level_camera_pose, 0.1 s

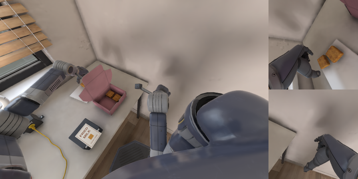R 131 469 300, -4 97 23, 59 -16 79, 72, tips 15 -12 123, 16 105 124, 6 44 75, -10 40 66, -22 39 60. L -395 518 485, -43 90 8, -40 -11 -91, 45, tips 15 -6 125, 14 -88 126, 6 -43 74, -10 -40 66, -22 -39 59. Base. Camera 605, 0 80 60, 100 0 0
R533617325496597523559484579072t500500500i500500500m500500500r500500500l500500500 L401629371457590508460489409045t500500500i500500500m500500500r500500500l500500500 B500500500

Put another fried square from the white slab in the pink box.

Rm500499500r500500501 L400637372457590509459489410044t500498500i500502500r500500499
